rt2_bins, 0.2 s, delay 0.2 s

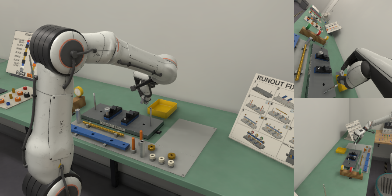R 648 67 144, 34 17 -92, 52 79 34, 9, tips 21 46 177, 22 90 178, 9 64 90, -15 60 80, -31 59 73. Base. Camera -307 -487 651, 79 45 -42, 49 -87 0

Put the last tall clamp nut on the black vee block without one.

0 124 137 125 117 124 137 255 128 128 128 128 128 128 128 128 128 128 128 128 128 128 128 128 128 128
